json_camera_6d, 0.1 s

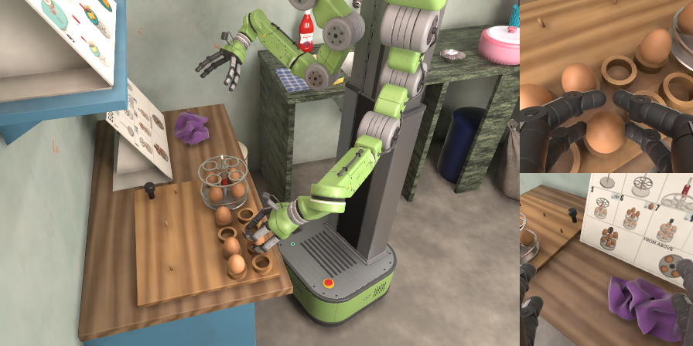R -157 -332 1433, -57 81 -12, -73 -43 53, 126, tips 18 -74 147, 18 74 147, -18 74 147, -18 -74 147. L -18 162 1084, -69 42 59, 27 -61 74, 5, tips 18 13 143, 18 -8 141, -18 -26 146, -18 25 146. Base. Camera 884, -1 -77 -63
{"right": {"position": [-0.157, -0.332, 1.433], "rotation": [-0.381, -0.391, -0.838, -0.728, -0.431, 0.533], "gripper": 0.126, "thumb": [0.018, -0.074, 0.147], "index": [0.018, 0.074, 0.147], "middle": [-0.018, 0.074, 0.147], "ring": [-0.018, -0.074, 0.147]}, "left": {"position": [-0.018, 0.162, 1.084], "rotation": [-0.676, -0.669, -0.311, 0.266, -0.614, 0.743], "gripper": 0.005, "thumb": [0.018, 0.013, 0.143], "index": [0.018, -0.008, 0.141], "middle": [-0.018, -0.026, 0.146], "ring": [-0.018, 0.025, 0.146]}, "base": [0.000, 0.000, 0.000]}

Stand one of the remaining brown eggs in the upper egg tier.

{"right": {"position": [-0.157, -0.332, 1.433], "rotation": [-0.380, -0.392, -0.838, -0.728, -0.431, 0.532], "gripper": 0.126, "thumb": [0.018, -0.074, 0.147], "index": [0.018, 0.074, 0.147], "middle": [-0.018, 0.074, 0.147], "ring": [-0.018, -0.074, 0.147]}, "left": {"position": [-0.017, 0.157, 1.079], "rotation": [-0.676, -0.668, -0.311, 0.266, -0.615, 0.742], "gripper": 0.005, "thumb": [0.018, 0.013, 0.143], "index": [0.018, -0.008, 0.141], "middle": [-0.018, -0.006, 0.140], "ring": [-0.018, 0.006, 0.140]}, "base": [0.000, 0.000, 0.000]}
